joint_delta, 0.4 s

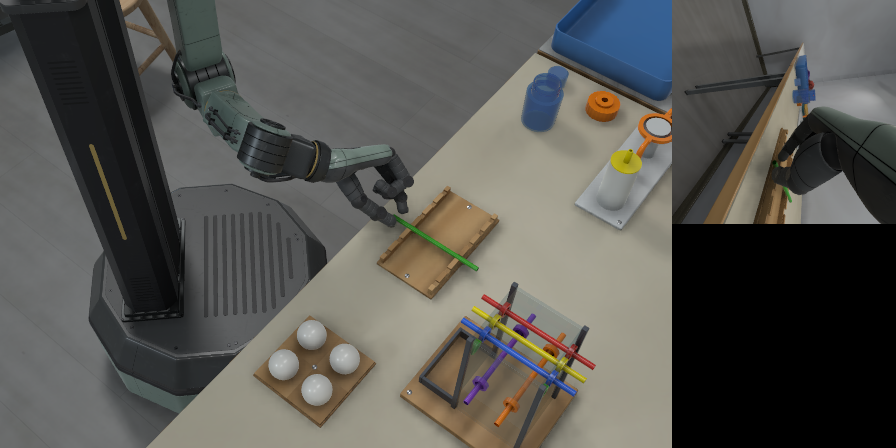R joints 70 -9 127 55 -90 -111, 384 -291 795, 53 -47 -71, 74 67 10, 3, tips 20 40 149, 21 72 150, 8 53 89, -13 48 80. Torso joints 523. Base. Camera 217 -1129 1903, 5 59 -80, 100 -9 -1

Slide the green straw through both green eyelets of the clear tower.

R497498485499512488501t500501500i499500500m500500499r500500500 B500500500
